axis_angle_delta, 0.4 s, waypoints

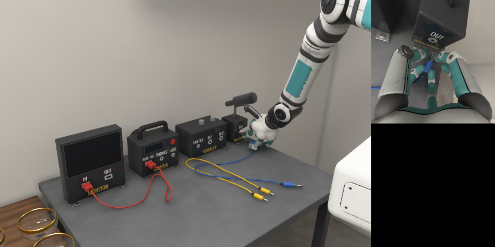R 689 -412 29, 65 -27 -71, -56 -80 -22, 40, tips 0 -31 147, 17 -5 147, 16 23 147, -18 18 146, -27 -7 146. Base. Camera 34 603 573, 66 -65 -38, -70 -71 1

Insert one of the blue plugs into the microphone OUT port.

position: -0.4 0.1 0.9; rotation: 0.40 0.92 -0.03 0.2; gripper: 4.0; thumb: 0.0 0.0 0.0; index: 0.0 0.0 0.0; middle: 0.0 0.0 0.0; ring: -0.6 -0.8 -0.2; little: 0.0 1.0 -0.2
base: 0.0 0.0 0.0
